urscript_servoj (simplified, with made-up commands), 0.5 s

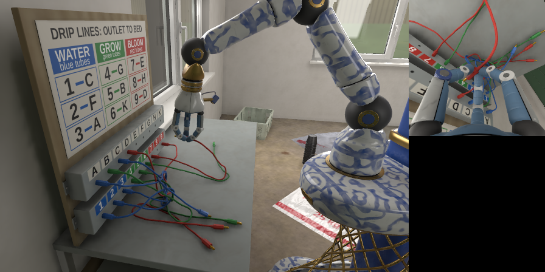R joints 38 30 34 92 -21 57 -82, 560 -128 204, 12 -5 -99, 12 99 -3, 7, tips 0 -15 146, 7 8 145, -6 7 143. Torso joints 513. Base. Camera 641 603 529, -17 -90 -40, -98 18 0
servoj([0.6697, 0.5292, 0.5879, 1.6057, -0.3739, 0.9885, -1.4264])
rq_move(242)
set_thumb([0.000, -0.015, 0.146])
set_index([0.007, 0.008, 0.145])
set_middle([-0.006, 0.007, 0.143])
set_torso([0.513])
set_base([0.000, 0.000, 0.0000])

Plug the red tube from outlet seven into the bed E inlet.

servoj([0.6685, 0.5299, 0.5879, 1.6048, -0.3739, 0.9891, -1.4254])
rq_move(255)
set_thumb([0.000, 0.000, 0.138])
set_index([-0.006, -0.004, 0.135])
set_middle([0.003, -0.002, 0.136])
set_base([0.008, 0.021, -0.0006])
